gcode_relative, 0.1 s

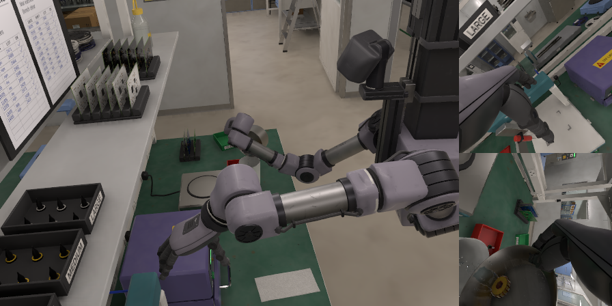R 575 -515 241, -33 -64 -70, 89 -46 0, 0, tips 16 41 123, 21 54 125, 5 52 125, -11 47 121, -29 50 110. L 592 425 482, 0 0 -100, -100 0 0, 96, tips 15 12 123, 26 -105 124, 5 -106 125, -16 -106 122, -40 -102 103. Base. Camera 427 962 1083, 11 -84 -53, -99 -8 -9

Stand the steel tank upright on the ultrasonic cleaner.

G4 P0
